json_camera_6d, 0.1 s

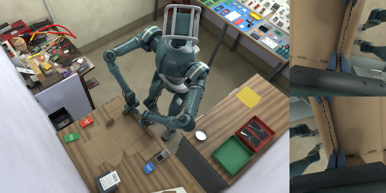R -90 123 1624, 6 61 79, -79 51 -34, 2. L -6 212 1571, -10 41 91, 79 -52 32, 10. Base. Camera 1503, 2 -52 -86
{"right": {"position": [-0.090, 0.123, 1.624], "rotation": [0.612, 0.602, -0.513, -0.788, 0.514, -0.338], "gripper": 0.002}, "left": {"position": [-0.006, 0.212, 1.571], "rotation": [-0.606, -0.748, 0.272, 0.789, -0.522, 0.323], "gripper": 0.010}, "base": [0.000, 0.000, 0.000]}

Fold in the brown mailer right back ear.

{"right": {"position": [-0.090, 0.122, 1.624], "rotation": [0.613, 0.604, -0.508, -0.788, 0.514, -0.339], "gripper": 0.000}, "left": {"position": [-0.007, 0.213, 1.572], "rotation": [-0.605, -0.747, 0.275, 0.790, -0.522, 0.320], "gripper": 0.018}, "base": [0.000, 0.000, 0.000]}
